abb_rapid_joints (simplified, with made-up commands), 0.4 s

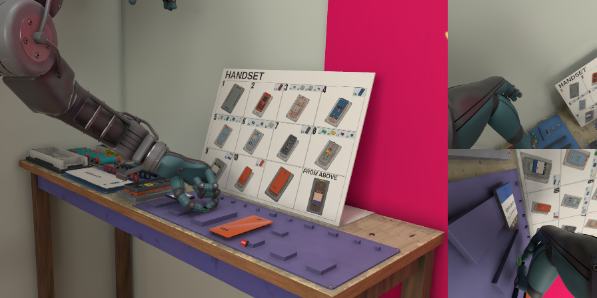R joints -37 20 -23 106 -63 -66 47, 245 -338 9, -3 -73 -69, 100 -7 4, 2, tips 17 34 107, 18 58 108, 6 44 66, -10 41 59. L joints 102 20 -88 133 68 -101 111, 340 -21 446, 0 0 -100, -100 0 0, 96, tips 15 12 123, 21 -106 124, 4 -106 125, -13 -107 122. Torso joints 561. Base. Camera -343 -997 296, 68 71 -18, 73 -69 2
T_ROB_R: MoveAbsJ [-36.6,19.7,-22.6,105.9,-63.3,-66.2,46.9], v10, fine, tool0;
T_ROB_R: g_MoveTo 2.0;
T_ROB_R: Set_thumb [17.4,34.0,106.5];
T_ROB_R: Set_index [18.3,57.9,107.9];
T_ROB_R: Set_middle [6.4,44.0,66.4];
T_ROB_R: Set_ring [-9.7,41.4,59.0];
T_ROB_L: MoveAbsJ [101.7,19.5,-88.3,133.5,67.7,-101.2,111.4], v10, fine, tool0;
T_ROB_L: g_MoveTo 96.0;
T_ROB_L: Set_thumb [15.1,12.0,123.1];
T_ROB_L: Set_index [21.1,-105.7,124.2];
T_ROB_L: Set_middle [4.0,-106.3,125.3];
T_ROB_L: Set_ring [-12.5,-106.9,121.6];
Set_torso [560.8];
Set_base [0.0,0.0,0.0];

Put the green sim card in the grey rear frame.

T_ROB_R: MoveAbsJ [-37.0,19.8,-22.5,106.8,-63.2,-66.4,46.4], v10, fine, tool0;
T_ROB_R: g_MoveTo 0.0;
T_ROB_R: Set_thumb [17.7,36.6,105.1];
T_ROB_R: Set_index [19.1,54.4,106.2];
T_ROB_R: Set_middle [6.4,44.1,67.6];
T_ROB_R: Set_ring [-9.8,41.3,60.1];
Set_base [-0.1,0.0,0.0];
